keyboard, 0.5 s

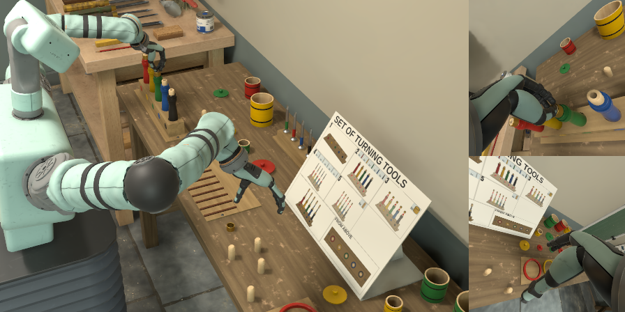R 52 880 1051, 0 100 0, 97 0 -26, 81, tips 13 -10 103, 18 89 104, 3 90 105. L -262 967 1863, 0 100 1, -65 1 -76, 3, tips 14 -33 102, 20 -49 105, 6 -50 104. Base. Camera 1146, 0 58 81, 100 0 0

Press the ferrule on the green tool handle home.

R> s1 L> d1 f9 s1 z15 thumb -1 15 4 index 1 -8 2 middle 0 -6 3
